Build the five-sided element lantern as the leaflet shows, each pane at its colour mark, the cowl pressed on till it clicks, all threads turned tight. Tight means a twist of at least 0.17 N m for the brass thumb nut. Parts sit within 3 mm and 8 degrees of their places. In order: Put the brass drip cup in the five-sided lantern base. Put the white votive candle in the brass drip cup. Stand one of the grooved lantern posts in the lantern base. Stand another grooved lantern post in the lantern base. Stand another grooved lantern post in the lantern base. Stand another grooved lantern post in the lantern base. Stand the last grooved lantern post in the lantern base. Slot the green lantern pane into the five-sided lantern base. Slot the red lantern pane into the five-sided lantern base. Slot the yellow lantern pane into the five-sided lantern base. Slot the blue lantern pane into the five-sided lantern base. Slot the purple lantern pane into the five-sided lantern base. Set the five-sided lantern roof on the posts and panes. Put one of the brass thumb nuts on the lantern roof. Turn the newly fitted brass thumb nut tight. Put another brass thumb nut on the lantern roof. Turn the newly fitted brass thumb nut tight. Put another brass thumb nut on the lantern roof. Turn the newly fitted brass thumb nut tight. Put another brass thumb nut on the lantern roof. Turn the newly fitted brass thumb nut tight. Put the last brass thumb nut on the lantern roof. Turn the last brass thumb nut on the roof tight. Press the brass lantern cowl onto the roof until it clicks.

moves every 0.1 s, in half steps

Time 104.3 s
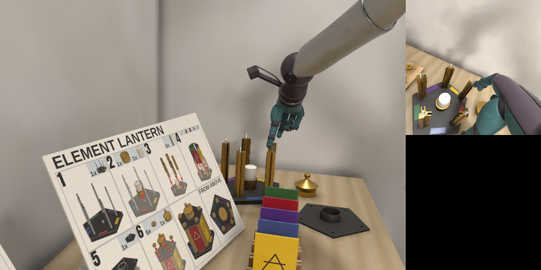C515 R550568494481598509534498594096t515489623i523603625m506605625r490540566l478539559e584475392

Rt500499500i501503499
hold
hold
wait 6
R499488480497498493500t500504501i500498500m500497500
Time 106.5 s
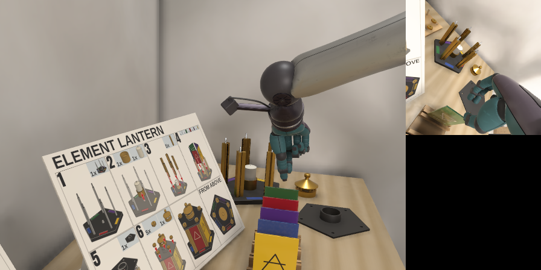C515 R545571436516599502525494597023t515529624i523566625m506567625r490540565l479539559e601484365

R500504476497498495500r500500501
Rt500499501i500500501m500499500
Rt501511497i499495498m500495498r500501498l500500499
R502498502t500501500i500499500m500499500r500501500l500501500
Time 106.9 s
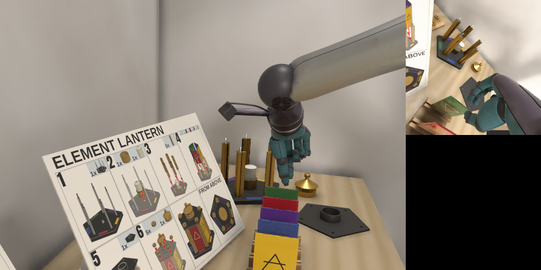C515 R545571432518598501524495597014t515533624i523562625m506562625r490540566l479539559e601484365

Rt500506498i500496499m500496499r500500499l500500499
Rt499495502i501502501m500502501r500500501l500500501
hold
R502498502t500496501r500500501
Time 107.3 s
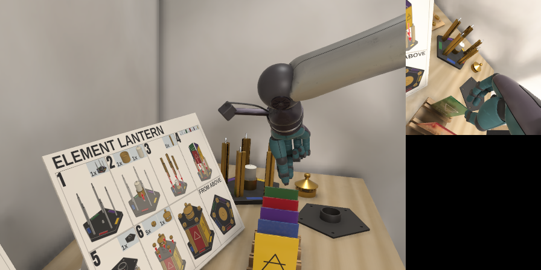C515 R545571433518598500524495597015t515531624i524562625m506562625r490540566l479539560e601484365

Ri500501500
hold
R502498502
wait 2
R499512508
R498526514
R496536514
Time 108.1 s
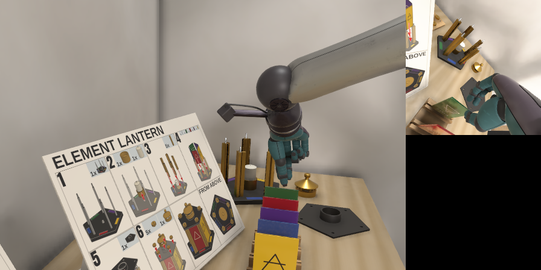C515 R544573434518598501524495597016t515531624i524562625m506562625r490540566l479539560e600485365

R498538510500498500500
R501538506
R504536503
R504524503
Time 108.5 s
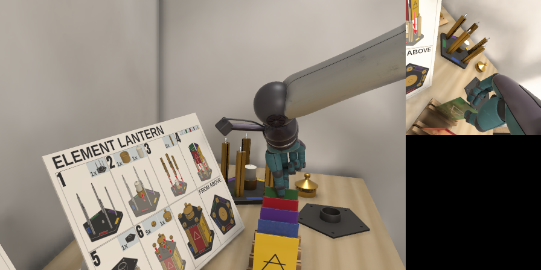C515 R544580435519598501523495597016t515531624i524562625m506562625r490540566l479539560e596488364

hold
R502502502
Rt500505500i500495500m500495500
hold
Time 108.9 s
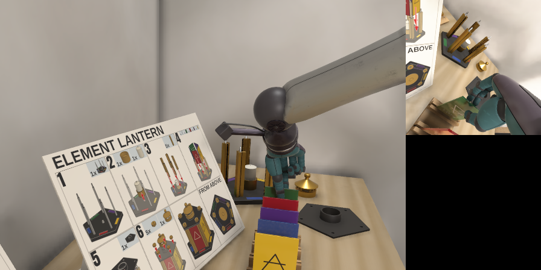C515 R544581435518598501523495597014t515532624i524561625m506561625r490540566l479539560e596489364

Ri500495500m500495500
Rt500504500i500495500m500495500
Rt500504500i500495500m500495500
Rt500504500i500494500m500495500
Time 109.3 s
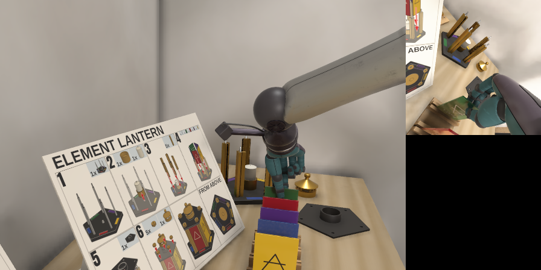C515 R544581435518598501523495597003t515537624i524555626m506555625r490540566l479539560e596489364

Rt500500499i500498500m500499500
Rt500505498i499498498m500498498r500500499l500500499
Rt501510497i498497498m500497498r500500497l501500497
Rt501512496i498496498m500496498
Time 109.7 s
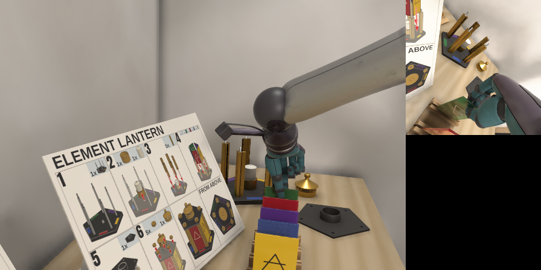C515 R544581435518598501523495597000t515539624i524553625m506553625r490540565l479539559e596489364

Rr500500497l501501497
Ri499494498m499495497r500500497l501500497
Rr500500497l500500498
R502484500r500500497l500500498
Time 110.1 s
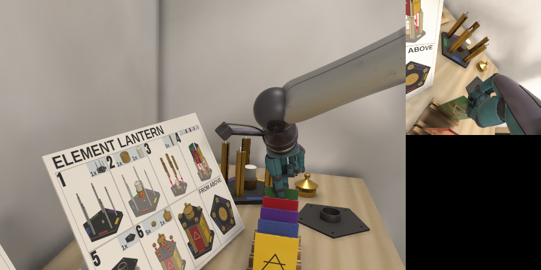C515 R544581435518598501523495597000t515539624i523553625m506553625r490540561l479539555e596489364

R502458500
R501426506500496500500t501510497m500495498r500501497l500501498
R499400516500488500500
R489390541500472500500
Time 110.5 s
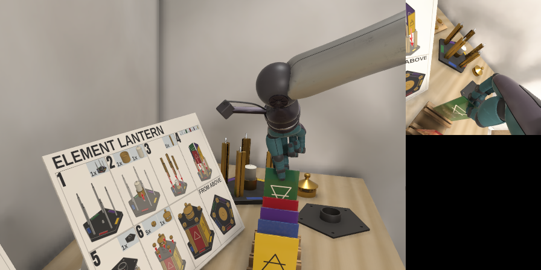C515 R543568436518598502519495598000t515539624i524553625m506553625r490541558l479540552e600483366

R480390576500454500500r499501498l500501499
R469400608500440500500
R463416630500430500500
R462428640500420500500i499495498r500502499l500501499
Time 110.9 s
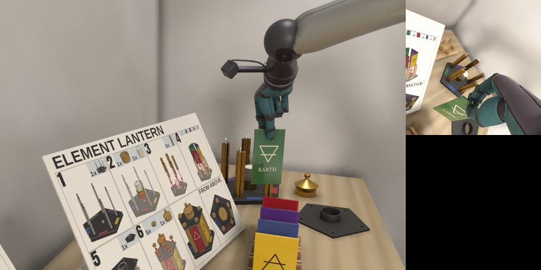C515 R537552454517598507483496598000t515539624i524553625m506553625r490542556l478541552e606471378

R461436644500408502500
R463442634500406502500
R469450617502410502500
R474456599502418502500e540456630
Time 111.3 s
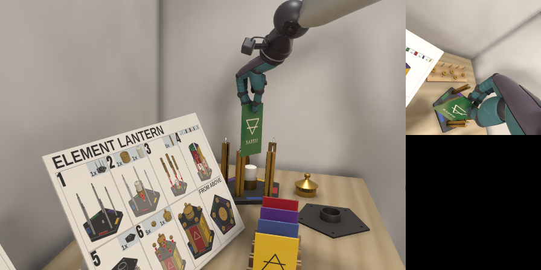C515 R531543477512598514434497575000t515539624i524553625m506553625r490543556l478542551e611457402

R479462582501426504500e530472602
R483468568501436504500e518484580
R485474558501442504500e509492568
R486480552502444502500e500496565
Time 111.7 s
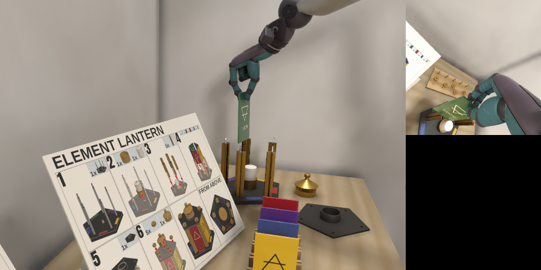C515 R527538489505598517411497545000t515539624i524553625m506553625r490543556l478542551e615454418

R488486551500440502500e492500564
R488494549500434502500e480504564
R489502547499430504500
R489514543499420504500
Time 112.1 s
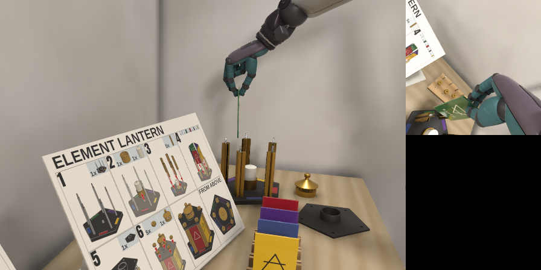C515 R525537497498598518400497508000t515539624i524553625m506553625r490543556l478542551e612454429

R492528537499414504500
R496536526497422504500
R497538516498436502500
R499526506498460502500
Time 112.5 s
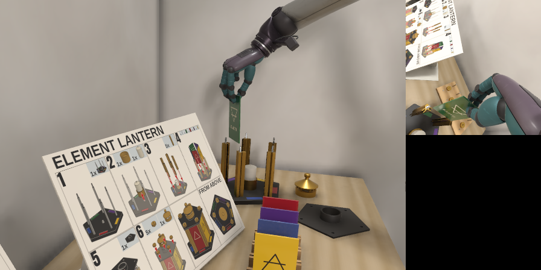C515 R523543502490598515407496465000t515539624i524553625m506553625r490543556l478542551e604458442

R502514500
hold
hold
hold
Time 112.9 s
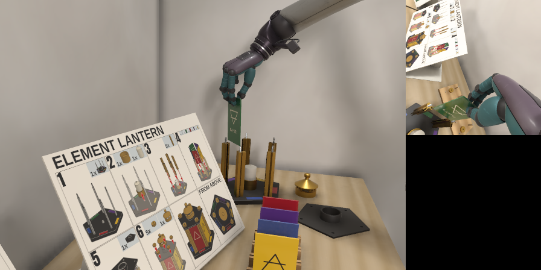C515 R523544501489598514408495460000t515539624i524553625m506553625r490543556l478542551e602460444

hold
R502498500
hold
R502498498
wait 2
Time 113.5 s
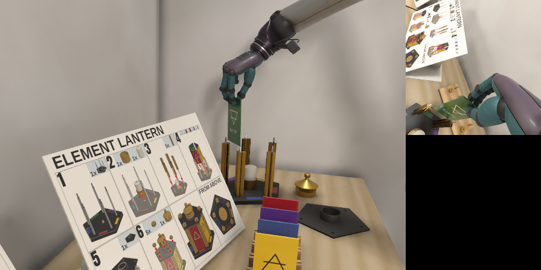C515 R523544501489598514408495460000t515539624i524553625m506553625r490543556l478542551e602460444

R502500498
R505504497502500502500
R507508497501500504500
R509510495501500506500
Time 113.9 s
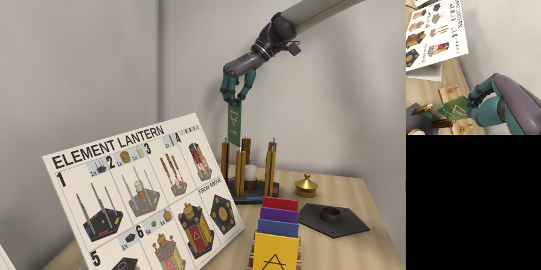C515 R523545501487598514408494460000t515539624i524553625m506553625r490543556l478542551e603459444

R507510497501500506500
R505510497
R504510499
R502512498
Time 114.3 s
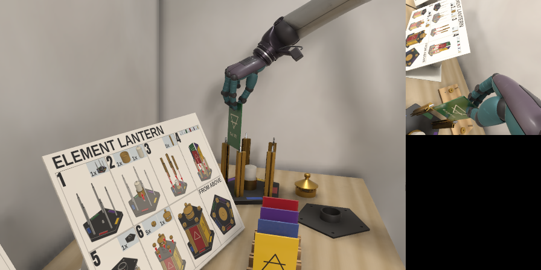C515 R524547501485598515409492460000t515539624i524553625m506553625r490543556l478542551e603459445

R502510500
R502510500
R502508500
hold
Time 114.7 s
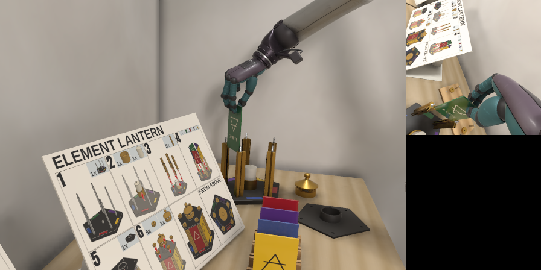C515 R524549501485598515409492460000t515539624i524553625m506553625r490543556l478542551e603460445

hold
hold
R502524498
R502552498
R502574498
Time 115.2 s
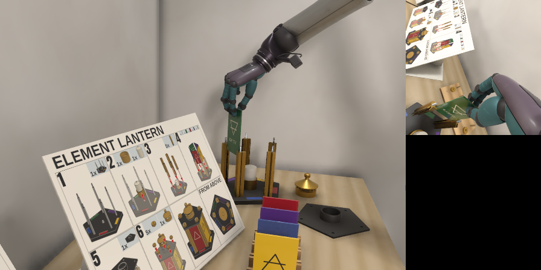C515 R524553501485598515409492460000t515539624i524553625m506553625r490543556l478542551e601460447

R502580500e468522525
R502580500
R502580500
R502578500
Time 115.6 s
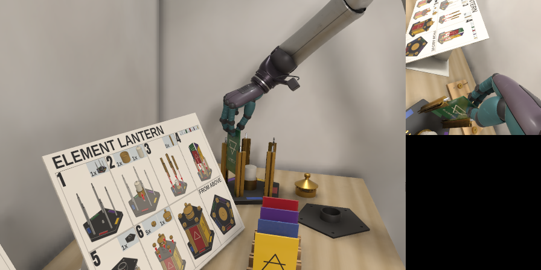C515 R524567501485598515409492460000t515539624i524553625m506553625r490543556l478542551e596464451

R504574499
R504560499
R502542498
R502522498
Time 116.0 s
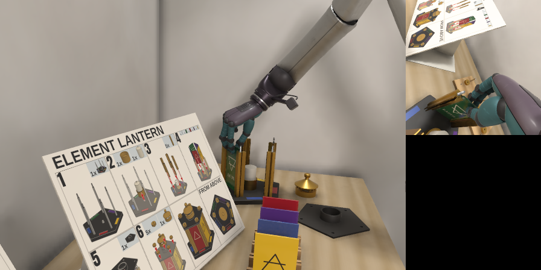C515 R524579501485598515409492460000t515539624i524553625m506553625r490543556l478542551e592468456

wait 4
Rt501508498i499497499m500496498
Rt500503499i500499499m500499499
Rt500499500i500501500m500501500
Rt500497500i500503500m500503500
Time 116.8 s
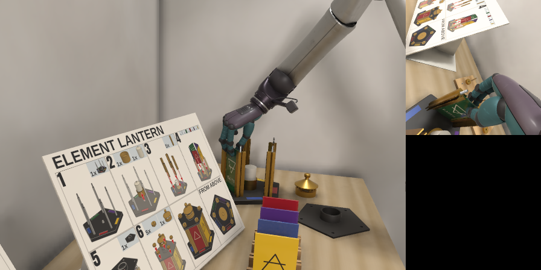C515 R524580501485598515409492460001t515538624i524554625m506555625r490543556l478542551e592469457

Rt500495500i500505500m500505500
Rt500492500i500508500m500508500r500498504l501498503
Rt500495500i500506500m500506500l501497504
Rr500498507l500499504
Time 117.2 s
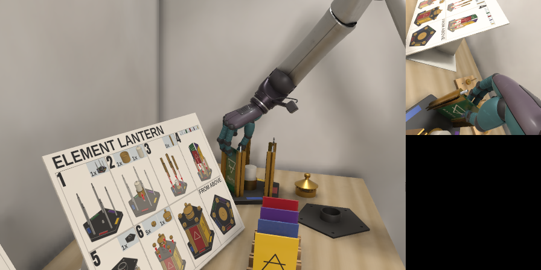C515 R524580501485598515409492460015t515531624i524562625m506562625r490541559l478540554e592469457

Rr500500504l500499502
Rr500500504l500500502
hold
Rr500500502l500500502
Rr500500502
Rl501500502
Rr500499501
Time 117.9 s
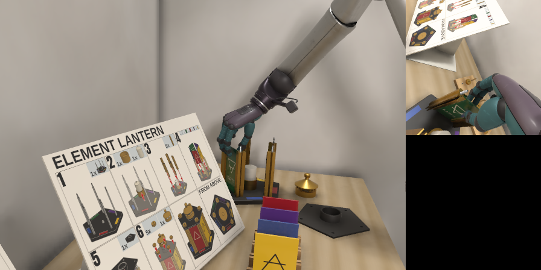C515 R524580501485598515409492460016t515531624i524562625m506563625r490541566l478540558e592469457

R502480500
R502448500l500499501
R504414488496492497500
R507394467491474494500
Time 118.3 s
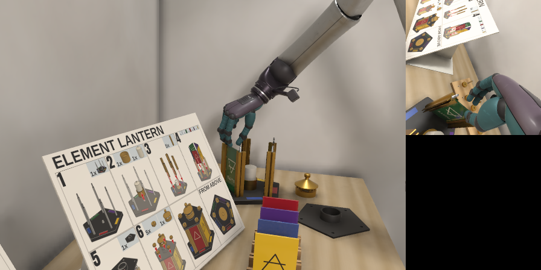C515 R524573500485598514409492459016t515531624i524562625m506563625r490540566l479539559e595466454

R515406431485460490500
R525440393484450487500e518480464
R532478365484448485500e510484463
R532504349484448485500
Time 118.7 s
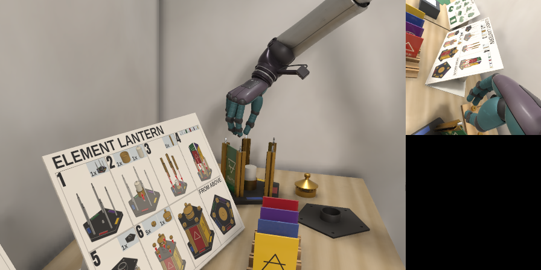C515 R528561481490600501425494434016t515531624i524562625m506563625r490540566l478539560e599462447

R533520345486450484500
R533526343486452484500
R533528343488454484500
R533526345490454484500
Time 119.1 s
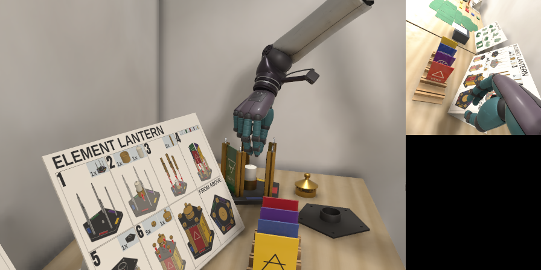C515 R534565454501600493446495416016t515531624i524562625m506563625r490540566l478539560e599460442

R532526349492454485500
R531526353492456485500
R529524369494462485500
R523520392496468487500e478506472
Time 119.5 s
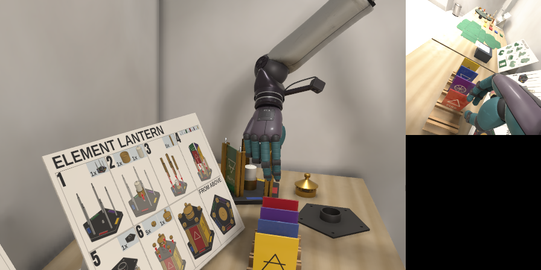C515 R539570429512599491468495405016t515531624i524562625m506563625r490540566l478539560e598460437

R518512426497478491500
R510506461
R506500487498496498500
R502500498
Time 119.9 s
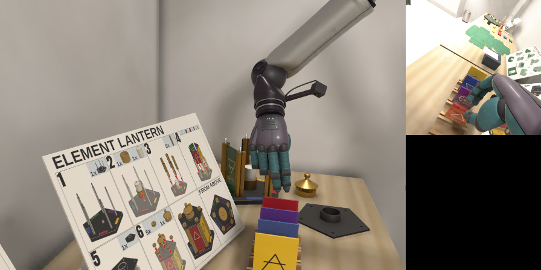C515 R541571422516598491475496403016t515531624i524562625m506563625r490540566l478539560e596461434

hold
hold
R500518498
R499538496
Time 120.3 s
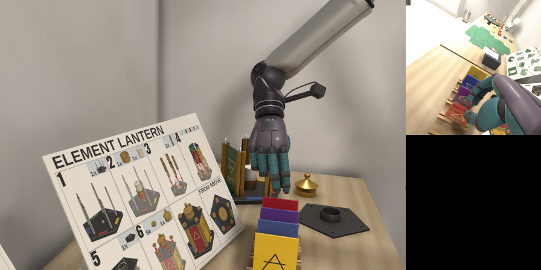C515 R541573422516598491475495403016t515531624i524562625m506563625r490540566l478539560e595461435

R499552496
R500552498
R502536498
hold
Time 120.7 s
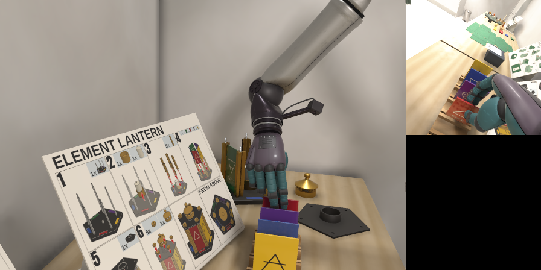C515 R540581421516598491475495403016t515531624i524562625m506563625r490540566l478539560e589464436

hold
Rt500504500i500495500m500495500
hold
Rt500504500i500495500m500495500
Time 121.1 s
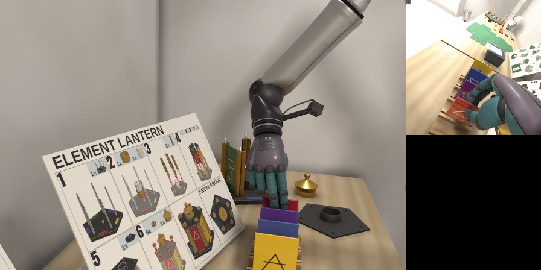C515 R540581421516598491475495403008t515535624i524558625m506558625r490540566l478539560e589465437

Rt500504500i500495500m500495500
Rt500504500i500495500m500495500
Rt500504500i500494500m500495500
Rt500504500m500496500
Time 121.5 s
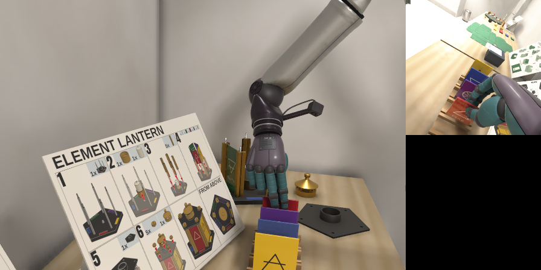C515 R540581421516598491475495403001t515537625i524553626m507553626r490540566l478539560e589465437

Rt500503499i499498499m500499499
Rt501508497i498497498m499498498r500501498l501501498
Rt501512495i498496497m499496497r500500497
Rr500500497l501501497
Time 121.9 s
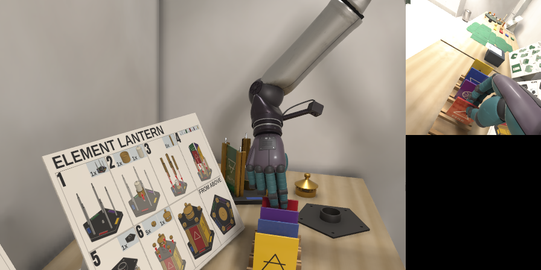C515 R540581421516598491475495403000t515539624i523553625m506553625r490540564l479540558e589465437

Ri499494498m500494498r500500497
Rr500500497l500500498
R502484502r500500497l500500498
R502458502
